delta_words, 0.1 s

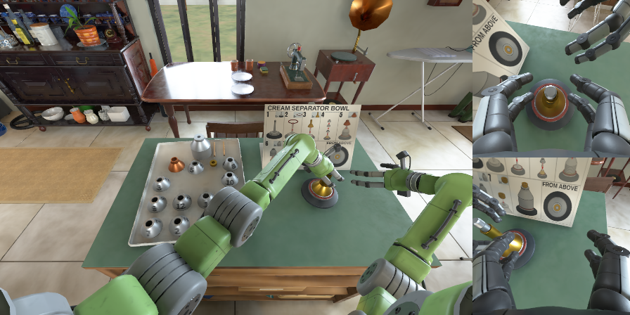R 497 561 459, -19 65 73, 97 0 25, 116, tips 18 -66 147, 18 65 147, -18 66 147, -18 -66 147. L 364 577 473, 69 70 15, 21 0 -98, 58, tips 18 37 146, 18 -37 146, -18 -37 147, -18 37 146. Base. Camera 711, 0 72 70, 100 0 0

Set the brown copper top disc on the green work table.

R right 0 open 1t500501501i500500500m500500500r500500500 L left 23 up 38 away 6 tipaway 0 open 1t500500500i500500500m500500501r500500500 B500500500
